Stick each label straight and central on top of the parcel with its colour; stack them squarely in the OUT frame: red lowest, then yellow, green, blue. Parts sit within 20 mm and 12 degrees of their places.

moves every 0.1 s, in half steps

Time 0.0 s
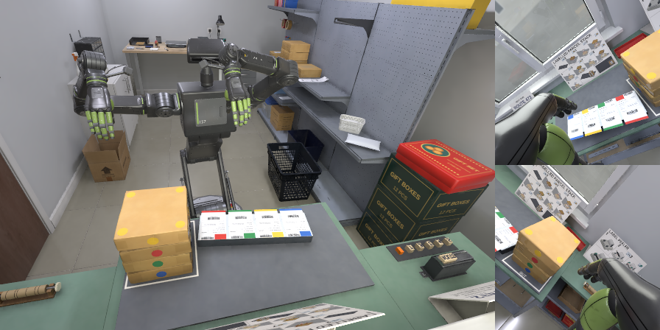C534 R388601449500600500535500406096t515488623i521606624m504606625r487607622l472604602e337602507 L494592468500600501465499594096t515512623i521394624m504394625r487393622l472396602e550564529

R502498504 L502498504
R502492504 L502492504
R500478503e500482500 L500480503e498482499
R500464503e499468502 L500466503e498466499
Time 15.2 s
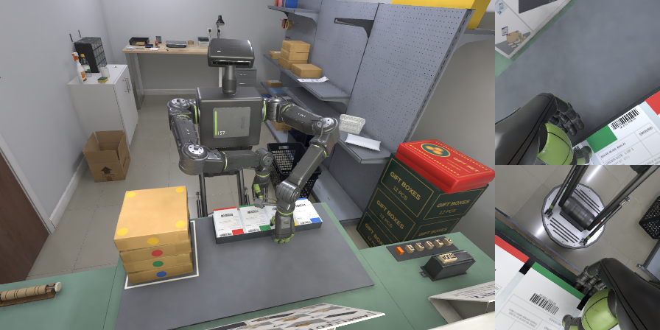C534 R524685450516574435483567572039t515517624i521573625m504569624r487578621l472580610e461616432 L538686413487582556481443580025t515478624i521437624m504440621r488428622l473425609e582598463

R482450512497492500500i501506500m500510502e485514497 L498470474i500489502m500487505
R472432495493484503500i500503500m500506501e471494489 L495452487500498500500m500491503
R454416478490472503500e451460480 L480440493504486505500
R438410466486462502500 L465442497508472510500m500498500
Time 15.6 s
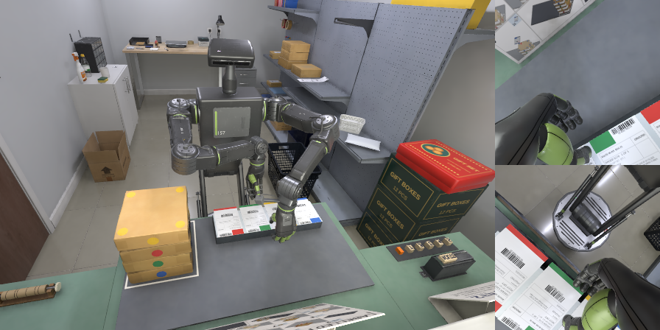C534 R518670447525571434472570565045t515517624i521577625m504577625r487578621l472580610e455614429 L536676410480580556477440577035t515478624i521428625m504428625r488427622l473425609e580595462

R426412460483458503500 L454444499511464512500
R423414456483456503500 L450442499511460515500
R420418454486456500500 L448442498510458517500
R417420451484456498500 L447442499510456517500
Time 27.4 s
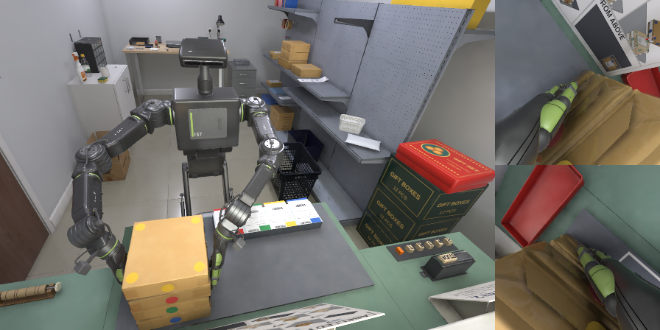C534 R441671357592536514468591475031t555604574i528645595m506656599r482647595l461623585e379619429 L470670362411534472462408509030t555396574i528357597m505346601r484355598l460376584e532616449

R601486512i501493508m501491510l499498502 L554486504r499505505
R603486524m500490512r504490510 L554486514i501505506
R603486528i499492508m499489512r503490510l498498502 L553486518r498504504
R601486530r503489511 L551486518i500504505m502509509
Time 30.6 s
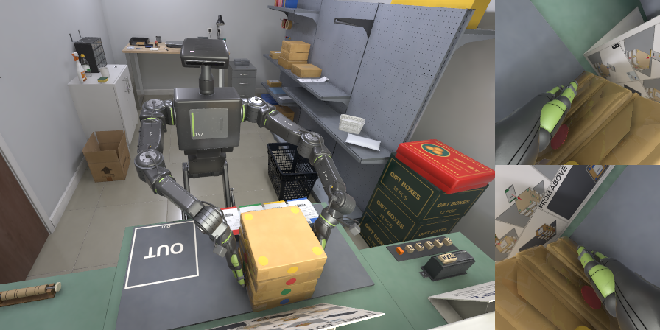C534 R518670370593534515471592472024t556604574i526639602m504648607r484639603l460623584e427619424 L552668378410532472464407511025t555396574i527361601m505352608r483357600l460376584e572617470

R474478502i500500499m499491508r502492507 L510448507i500498499m501505505r499498498
R474472499i501504496m499492507r500496503 L505434506i500497496m500504504
R480456501i501505495 L504430505r500500499
R486440500502500497500m500499501r498507494e487468494 L502430504i500497497m499495495
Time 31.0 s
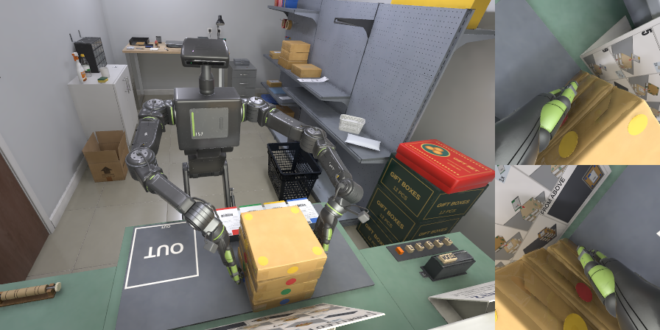C534 R514663370594531515474593473022t556604574i527643598m503640615r485634608l460623586e420618423 L554655378409530471465407512023t555396574i527360601m505357612r482356599l460376584e574612472

R490430500m501511490r498509492 L500434503i500497496m499492493
R490428500m501513488r498509491 L501440506m499492492r500501500
R490428503m501509492 L509440511497498490500i500497497m500496495r500501500
R490428503m501504496 L516436516494494481500i500497497m500500499r500496495
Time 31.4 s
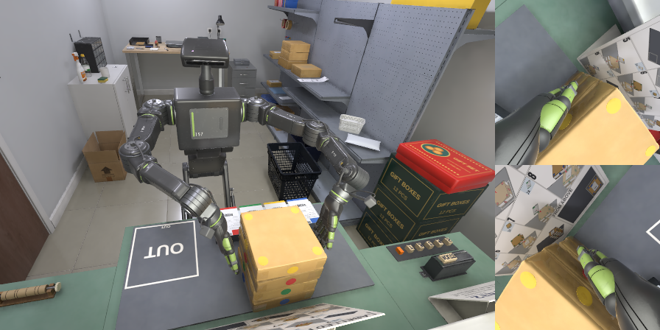C534 R513649370594531515474593474029t555604574i527643597m504653603r482645598l460623586e418609422 L556643379411534470461409513028t555396574i526357598m505350606r483361604l460376584e576606473

R479426505491504509500 L524434522492490473500i500497496m500501500e527450534
R467422506481508521500 L526432526493490468500m500496495e523444533
R454418507474512530500 L529428528494488464500m500495494
R450418509472514536500 L532430527493488461500i501499498
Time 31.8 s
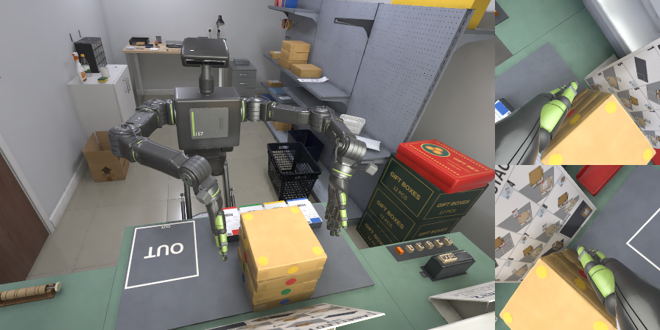C534 R505633370588548503457582463029t555604574i527643597m505653602r482645597l460623586e412595422 L563629384425553461439422513028t555396574i526357598m505350606r483358601l460376584e582594482

R448418508474514538500 L532434527495488462500r500501500
R449424506475514536500 L532444525497488466500i500499498r499497496
R453442504481512531500 L528458522498490472500m500501500
R459462503486510524500 L523472519499494477500
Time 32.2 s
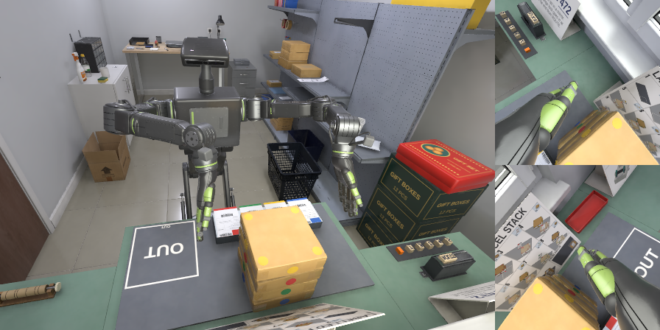C534 R495620370575565487437564457029t555604574i527643597m505654602r482645597l460623586e410579426 L570620388441566454423437510026t555396574i526359600m505350607r483359602l460376584e584586488

R473482503492506514500 L514486512m500496495
L504494505501500496500r500497496
R496498502499500502500 Lr500501500
Lr500497496
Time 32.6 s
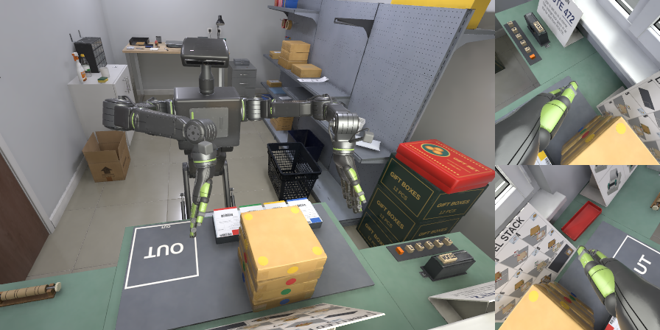C534 R492618370570570483431558456029t555604574i527643597m505654602r482645597l460623586e410576427 L573619389445570454419442509027t555396574i526359600m505350606r483360603l460376584e584585489

Lm500501500
L495496504
Lm500496495
R493498503
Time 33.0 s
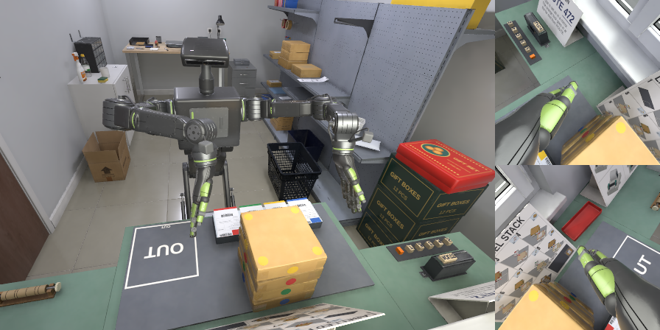C534 R492618370570570483431558456029t555604574i527643597m505654602r482645597l460623586e410576427 L572618389445570454419442509026t555396574i526359600m505351608r483358601l460376584e584585490

hold
hold
Lm500501500
Lm500497496
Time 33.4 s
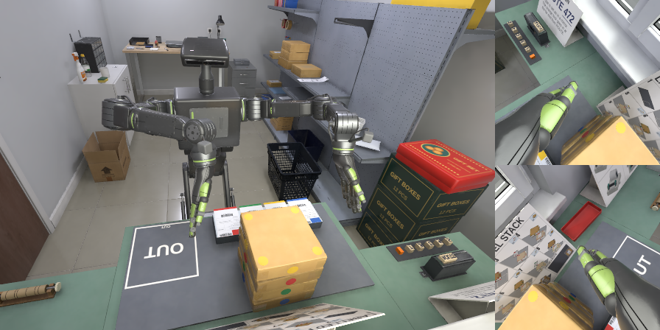C534 R492618370570570483431558456029t555604574i527643597m505654602r482645597l460623586e409576427 L572618389445570454419442509026t555396574i526359600m505352608r483358601l460376584e584585490

Lt501500500r500496495
Lt515512507i499504504m500498498r500497496
Lt523539524i497516514m500508506r501504504l501502502
Lt508568541i496522517m499529516r503518514l505508509
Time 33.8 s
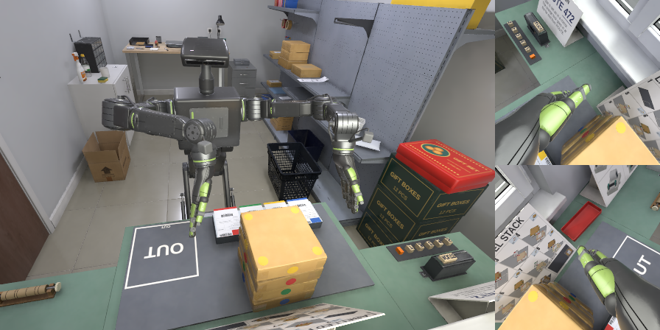C534 R492618370570570483431558456029t555604574i527643597m505654602r482645597l460623586e409576427 L572618389445570454419442509042t575421591i524372612m505356613r484362605l461378586e584585490

Lt469585542i497522514m499535516r504525516l508511512
Lt441578524i498518509m500531507r503527513l510517515
Lt450548507m500515502l507512509
Lt474523497r501509503
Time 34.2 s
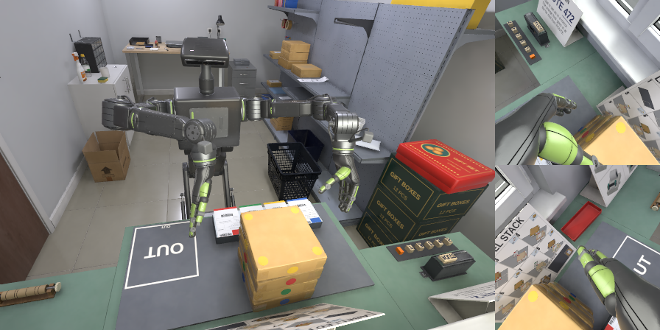C534 R492618370570570483431558456029t555604574i527643597m505654602r482645597l460623586e409576427 L572618389445570454419442509096t520508625i521393624m504393625r487391621l471395601e584585489

Lt491508498l501502501
hold
hold
Rt501500501i500500501m500501498
Rt514488507i499494507m500498502r500499501
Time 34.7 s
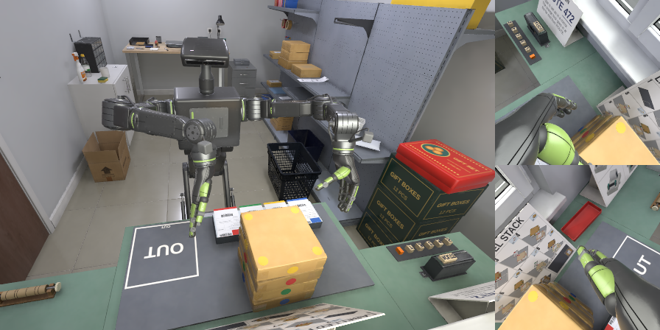C534 R492618370570570483431558456030t556604574i527644597m505654602r482645597l460623586e409576427 L572618389445570454419442509096t515513623i521394624m504393626r488393622l472396602e584585490

Rt522461524i497483516m499487511r501492508l501499502
Rt508433540i496475520m499472519r503483515l504496505
Rt470415542i496476517m499461519r504478516l508490511
Rt441422525i497482510m500471511r504474514l510484514
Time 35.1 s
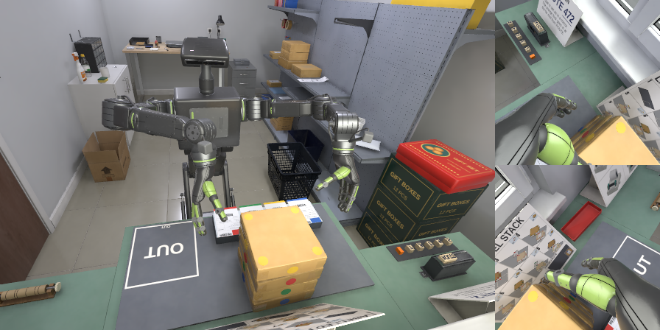C534 R492618370570570483431558456069t567537616i523619618m504624622r485628612l464618591e409576427 L572618389445570454419442509096t515512623i521394624m504393626r488393622l472396602e584585490

Ri498487506m500483504r502481509
Rt474477497m500493500r501488505
Rt490492498m500497500
Rt496497499l501500500
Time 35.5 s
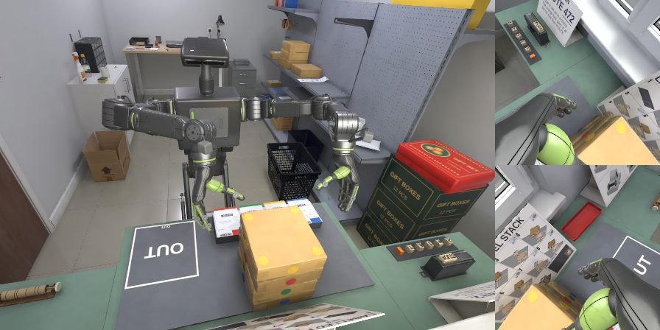C534 R492618370570570483431558456096t517489623i521606624m504607625r487608621l471602603e409576427 L572618389445570454419442509096t515512623i521394624m504393626r488393622l472396602e584585490

hold
hold
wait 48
R515504503t500504501i500496501m500495500r500495500l500495503 L483504496t500491502i500507502m500505500r500505500l501508505
R534512507t500506502i500493502m500499500r500494500l500499501 L467514491t500490502i500510502m500512500r500512500
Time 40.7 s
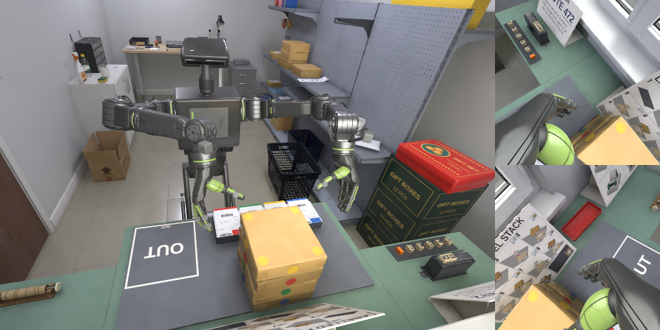C534 R493619370570570483431558456096t515489623i521604625m504605625r488606622l473600605e411576427 L571619389445570454419442509096t515510623i521396625m504395626r488395622l472397603e584585489

R555528509t500515503i500492502m500494500r500493500l500499501 L454528485500498500500i500508501
R562536509500498500500t500506500i500496500l500498501 L448534483t500495500i500504500m500504500r500504500
R557532509i500497499m500495500r500495500 L450530484t499500500i500499500r500501500
R545520509t499499499i500498499m500495500r500496500 L458520487t500490501i500504501m500503500
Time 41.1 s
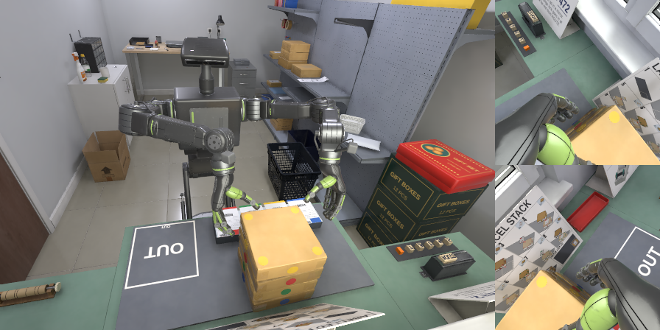C534 R505626372570570484432558455084t516499625i521596626m504599625r488598622l473597606e422580427 L562626385445570454419442508083t515502625i521404626m504404626r488404622l473404607e582587485

R524508507i500498500m500495500r500497500 L473508493t500499500i500502500m500502500
Rt500516501i500493501m500496500 Lt501489501i500505501m500502500
Rt500501500i500499500m500499500 Lt500504499i500499499m500499500
R496498502 Lt500494500i500502500m500503500
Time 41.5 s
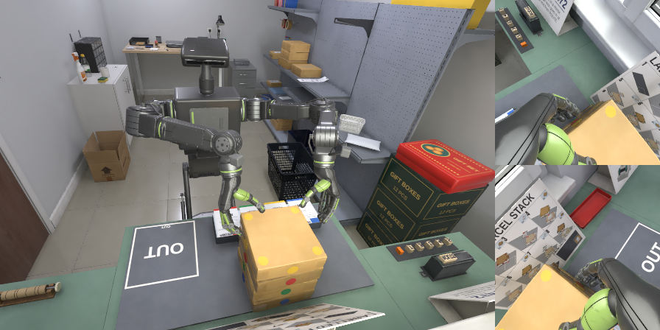C534 R509627372570570484432558455071t515506625i521591626m504594625r488595622l473596607e425580427 L559627384445570454419442508073t515495626i521407626m504406626r488405622l473404607e581587484

Lt500506499i500498499m500499500
Lt500505499
L496498502
R497498500 L493496503
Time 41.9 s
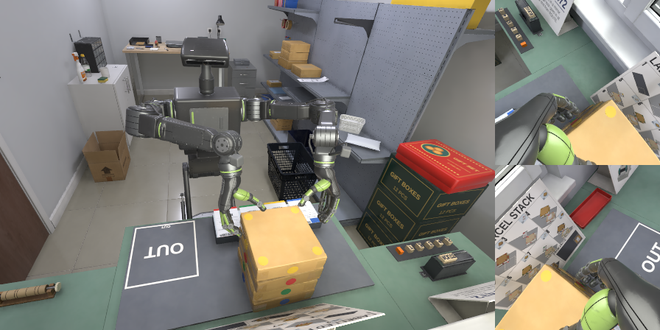C534 R509627372570570484432558455079t515500625i521594625m504595625r488595622l473596607e425581427 L559627384445569454419442508080t515500624i521406625m504405626r488405622l473404607e581587484

hold
hold
R496498502 L497498500
hold
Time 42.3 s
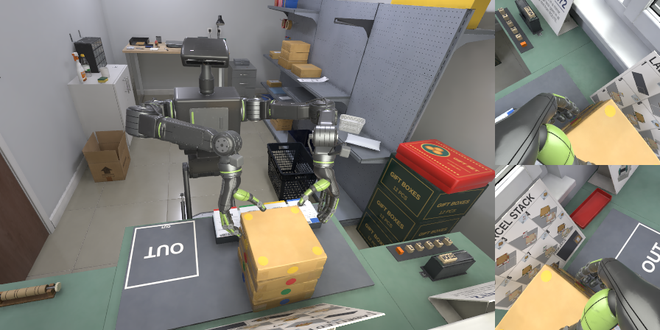C534 R509627372570570484432558455079t515500625i521594625m504595625r488595622l473596607e425581427 L558627384445569454419442508080t515501624i521406625m504405626r488405622l473404607e581587483

R496510502 L497510500
R496532502 L497532500
R499552502 L497552500
R500560503 L496560499e501516496
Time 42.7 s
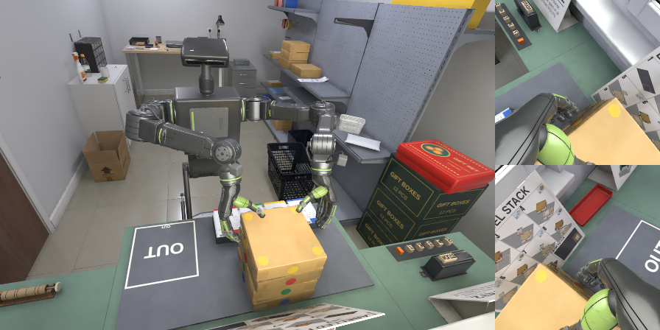C534 R509635372570570484432558455079t515500625i521594625m504595625r488595622l473596607e425584426 L558635384445569454419442508080t515501624i521406625m504405626r488405622l473404607e582590483

R507550505501500498500 L490550498e499516494
R516532509 L478528497e494508488
R526512511 L467512494e488502482
R528502512 L465502495e487500481
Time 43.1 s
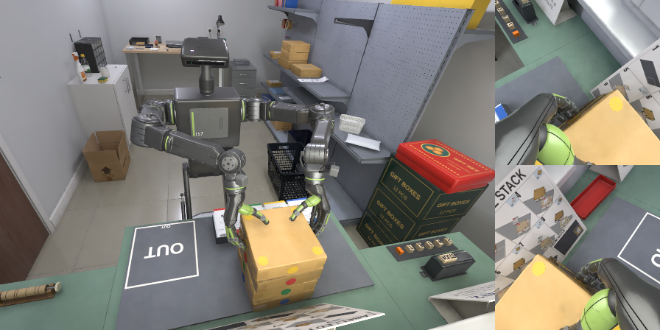C534 R513642373570569484432558456079t515500625i521594625m504595625r488595622l473596607e428588426 L555641383445569454419442508080t515501624i521406625m504405626r488405622l473404607e581591481

R525492510 L469492495
R525480510m500498500 L472482495i500502500m500502500
R522470511m500495501r500498500 L475470494i500505501m500505500
R518460510i501492502m500492501 L478458497498502503500i500508501m500509500r500504500
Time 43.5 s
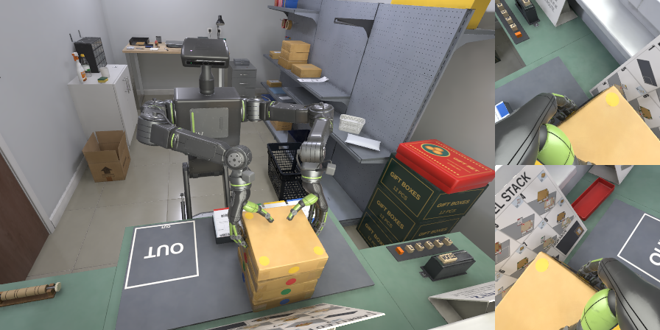C534 R516638373568571483430557456087t515500625i520601624m504602625r487600621l473596607e432587427 L552638382447571453418443507088t515501624i521398624m504398624r488400621l473404607e579590480

R514464512i501490502m501489501r500494501 L478460499i500511502m500511501r500506500
R511476512i501488502m501487501r500492501 Li500512502m500513501r500507501
Ri501487502m500486501 L478488499i500513502m501514501r500507501
Ri500486502m500485501r500491501 Li500514502m501515500r500508501
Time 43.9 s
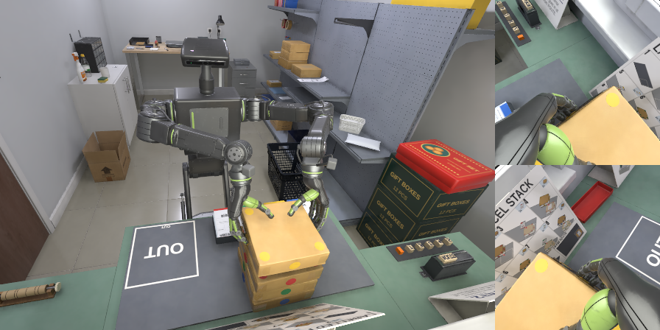C534 R515635373568571483430556457085t515500625i521600624m504600625r487598621l473596607e433585428 L552635382447571453418443506086t515501624i521400624m504400625r487402621l473404607e579588480

Ri500486502m500485501 L478492497i500515502m501515500r500508501
R518492523i500486502m500484500r500491501 L478488507i500516502m500516500r500508501
R521486539i500486502 L479482522i500516502m500516501
R525476559i500485502m501484500 L483474545i500516502m501516501r500507501
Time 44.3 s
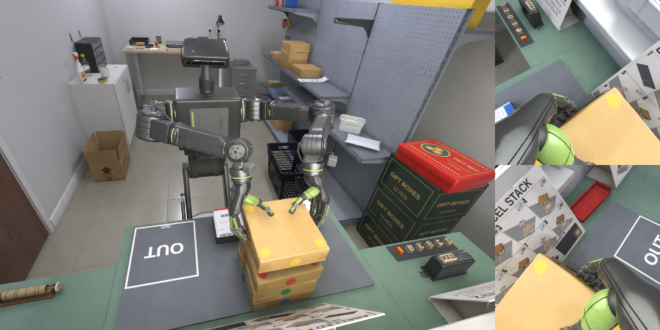C534 R515634375568572482429556457083t515500625i521597625m504598625r487596621l473596607e432584428 L553635384448571453418444506084t515501624i521402625m504402625r487404621l473404607e580588482

R528466578i500485501m501484500r500492501 L484466562i500516502m501516500r500507501
R532456593i500485501m501483500 L487456574i500516502m501516500
R534450602i500485501e509458519 L489446582i500517502m500516500
R534446605i500485501 L489442585m500517500
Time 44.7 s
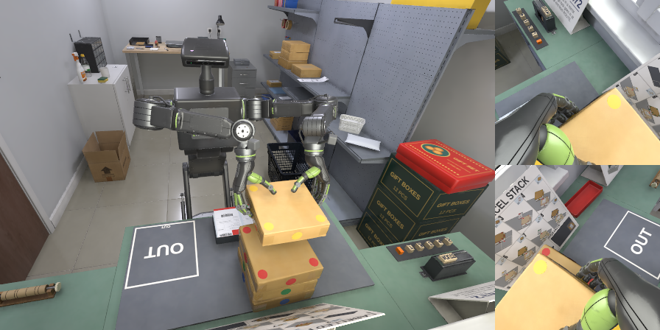C534 R518625393567572481429555456081t515500625i521596625m504596625r487594622l473596607e431576430 L556626402448571453417444506082t515501624i521404625m504403625r487405622l473404607e587586495

R535446607m500483500 L488444587
R535454610i500484501 L488452590i500517501m501517500
R536464613503496492500e525490513 L490462594498508506500i500518501m501518500e519510577
R536482613m500482500r500494500e530502509 L489482595
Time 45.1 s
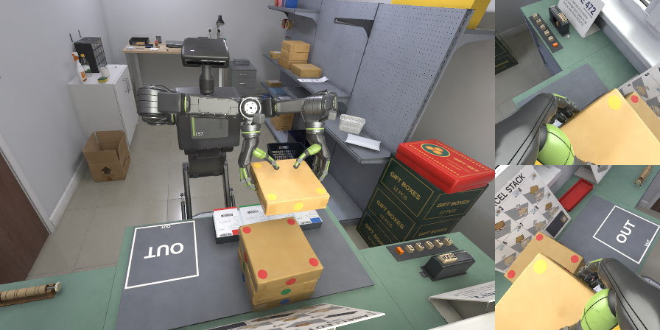C534 R522617413567572481428555457081t515500625i521596625m504596625r487594622l473596607e433568435 L560617422448571453417444506082t515501624i521404625m504404625r487406622l473404607e593587511

R535506610 L489506595
R534534602i501483501 L489534585i500518501m500518499
R531560588m501482499e537532499 L488560570m500519499r500505500
R528580568m501481499e539562486 L483582552
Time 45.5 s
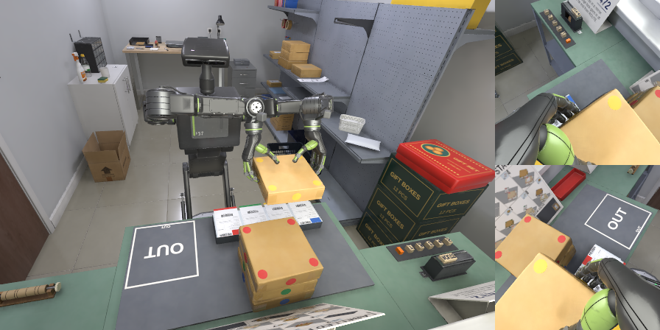C534 R524624429567572481428555457081t515500625i521596625m504596625r487594621l473596607e439570436 L563624438448571453417444506082t515501624i521405625m504404625r487406622l473404607e596597529

R525592552504496491500r500495500e537584479 L480594535i499519501
R524596539i500482501e534594480 L479598522m501519499
R523598531m500481499r500496501e527610480 L479602517m501520499
R522598525e521626483 L475602512
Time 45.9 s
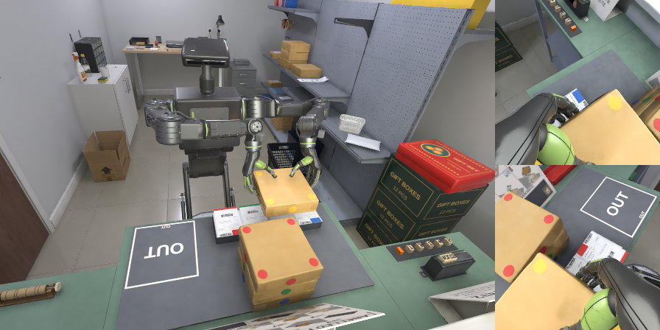C534 R526648436566572481428555457081t515500625i521595625m504596625r488594622l473596607e444589431 L564648445448572453417444507081t515501624i521405625m504404625r487406621l473404607e595605539

R519598521e519636491 L474600506497506508500r500504501
R521586515i500481502m500480499r500496500e512616501 L476590500i500520500e499506504
R521572508e505594506 L476574493m501521498
R522552503r500497500e501576508 L475556490
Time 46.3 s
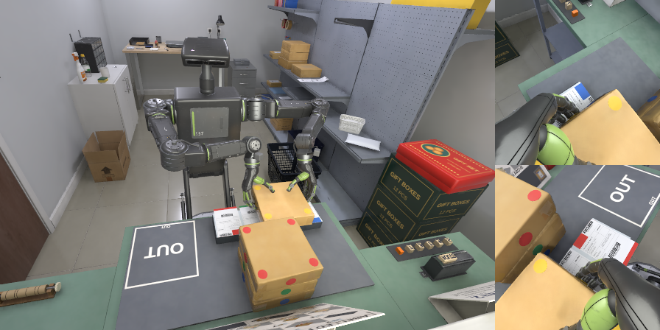C534 R526667437566572481428555457081t515500625i521596625m504596625r488594622l473596607e445612430 L564666445448571454417444507080t515501624i521406625m504405625r487407622l473404607e595606540

R522534501e501554508 L475538487m501520499
R522520501i500480501m501480499e506538509 L473524486r500502500
R522514503m501479499e504532508 L473516486
R521508505502496490500e503526507 L474510489i499518501m500520499
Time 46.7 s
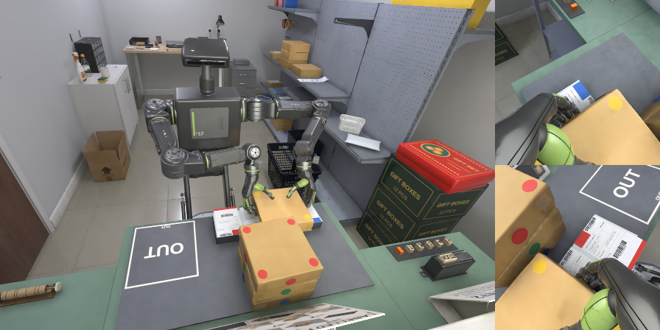C534 R526672435566572481428555457080t515500625i521594626m504594625r488593622l473596607e444621431 L565672443448572454417444507080t515501624i521406625m504406625r488407622l473404607e596606536

R521502508r500498500
L473500493497506508500r500501500
Ri499482500m500481499r500500501
hold
R516498509i499483500m500482499r500501500 L479498495i500517501r501500500
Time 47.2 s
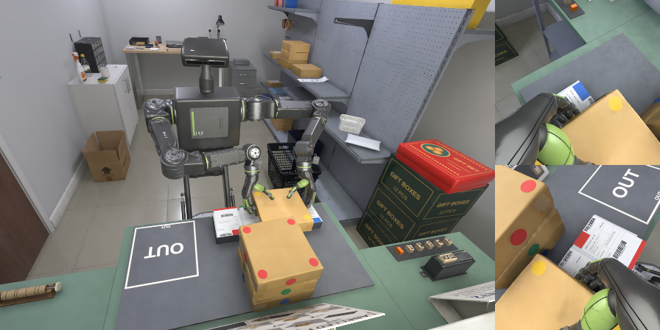C534 R526672435566572480427554458078t515500625i521592625m504593625r488593622l473596607e444622431 L565672443448572454417445507079t515501624i521407625m504406625r488407622l473404607e596606536

R502496504 L494498498r500499500
R489496502i499485501m500483499r500501499 L508496503i500516501m501518499
R477494498m500486499r500501500 L519492508i500512501m501515499r500498500
R474480499i500493500m500492499r500501500 L519476508i500507500m500509499r500499500
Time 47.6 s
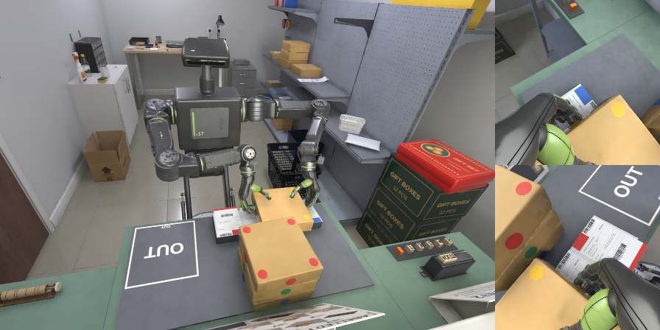C534 R523672434569571482430557457067t515500625i520582626m504581625r488594622l473596607e440622429 L569672444445570454419442509067t515501624i521418627m505419625r488406622l473404607e595607539

R477462498i501499500m500499500r500501500 L514454505i500501500m500502500
R482444487i501510500m500511501 L505440486i500489499m500489501
R487432474i500514500m500515501 L496438463i500486499m500485501
R488426455i500511499m500512500 L488442440i500489499m500487500
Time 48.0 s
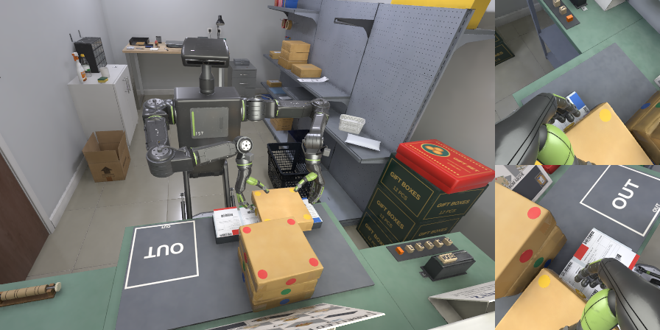C534 R520661431570569483431558457073t515499625i521588626m504588626r488595622l473596607e435617426 L570661440444569454419442510074t515501624i521411626m504413626r488405622l473404607e595606538

R486424436500498500500i500506499 L481444426
R483426420 L478446416e503462416
R480432413m500501500 L478452413500498500500i500499500
R481440409 L479456412
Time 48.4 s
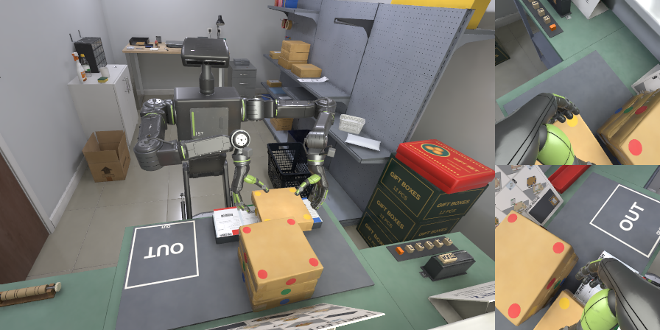C534 R516645413570570484431558456079t515499625i521594626m504594625r488595622l473596607e429608424 L566650420445569454419441509080t515501624i521406626m504406625r488405622l473404607e596598520

R480450403 L479462412
R481462399498498499500 L480466410
R480474396 L478470409
R478486396 L477474411498498499500e464476411
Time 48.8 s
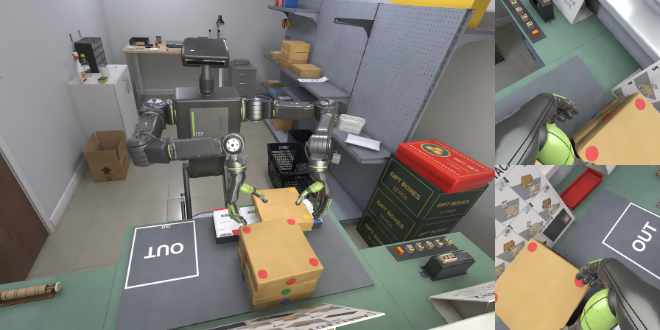C534 R512639390570570484432558456080t515499625i521594626m504594625r488595622l473596607e424603423 L562643400445569454419441509080t515501624i521406626m504406625r488405622l473404607e591593501

R476498398 L479480412e461482416
R480508410 L481484423e461488426
R487514432 L484490442
R492510460 L491492464
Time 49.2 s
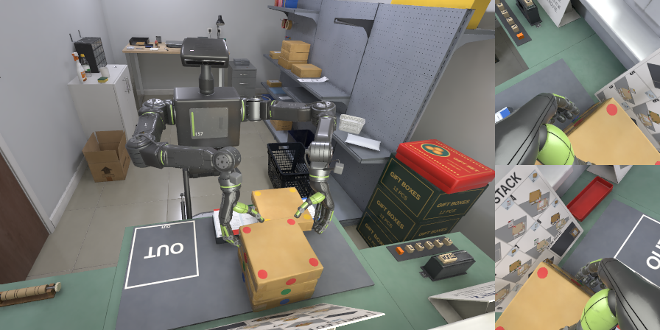C534 R509641373570570485432559456080t515499625i521594626m504594625r488595622l473596607e424603423 L559641385445570454419442508080t515501624i521406626m504406625r488405622l473404607e583590485

R495504487 L495496487
hold
hold
hold
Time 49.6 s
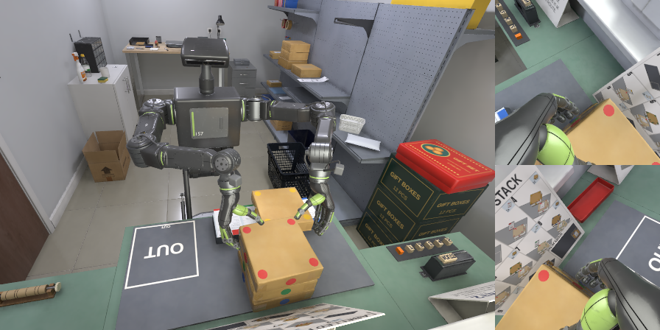C534 R509641372570570484432558455080t515499625i521594626m504594625r488595622l473596607e425604423 L558641384445569453419442508080t515501624i521406626m504406625r488405622l473404607e582590484

R498522499498498499500 L497520500500498500500
R500546497 L496544502500496500500
R500558497500496500500 L496558502500496500500
R503554500500496500500 L494556501500496500500
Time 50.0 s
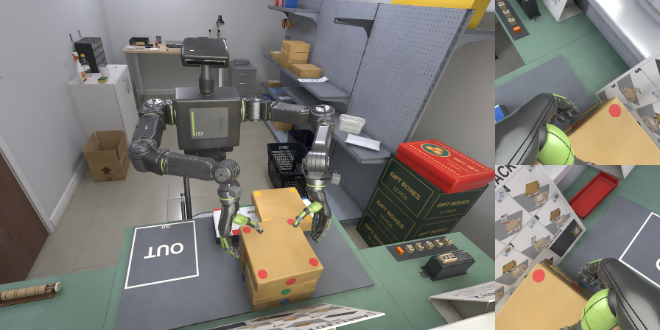C534 R509651371570570486433558454080t515499625i521594626m504594625r488595622l473596607e424608423 L558651384446569452419442506080t515501624i521406626m504406625r488405622l473404607e582593483

R512540504500496500500 L483540500500496500500
R523520509 L472520498
R526506511 L467504494
R528498512 L466498493
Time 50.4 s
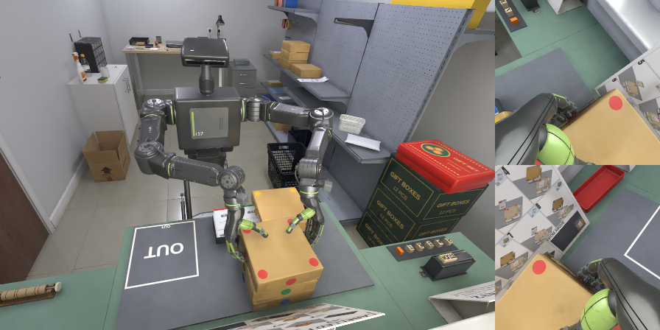C534 R514656372571570487434558453080t515499625i521595625m504595625r488595622l473596607e428611424 L554655383447569451419441505080t515501624i521406626m504406625r488405622l473404607e581595480

R525486510 L472486495
R524476512 L472476495m499502500
R519464511i500494501m500494501 L476464496i500506500m499505500
R514458512i500492502m500491501r500495501 L478456497i500509501m500508501
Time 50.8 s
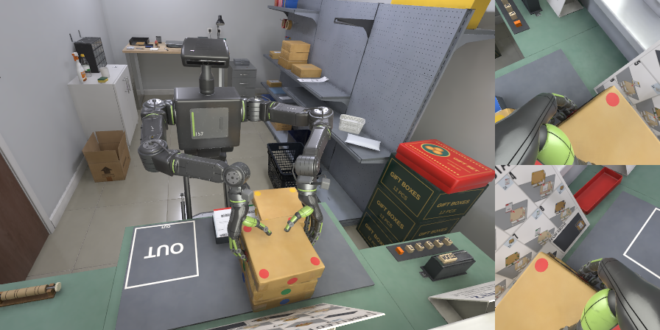C534 R516651372569571485432557454087t515499624i521601624m504602625r487599621l473596607e432609424 L552651382449571451418443503087t515501624i521399624m504398624r487401621l473404607e580593479

R512468514i500490502m500489501r500494501 L480466498i500511502m500511501r500506501
Ri500488502m501488501r500493501 Li500512502m500512501
Ri500487502m501487501r500492501 Li500513502m500513501r500507501
Ri500486501m501486500r500492501 Li501514502m500514501r500507501
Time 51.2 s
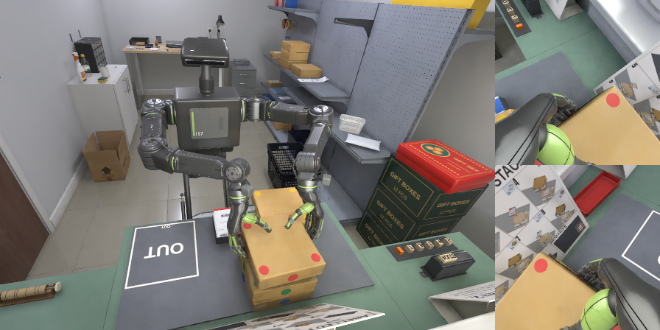C534 R515649372569571485431556454085t515499624i521599625m504600625r487598621l473596607e432607424 L552649382449571451418443503086t515501624i521401624m504400625r487403621l473404607e579592479

R514492512i500486501m501485500r501492500 L475492497i501514502m500514501r500507501
R498490516i500486501m500485500r501492500 L460490501i501515502m500515501r501507501
R478490521 L438488505i500515502r501507501e488490486
R454490527i500487502m500486501 L411486508i500515502m500515500e483486483
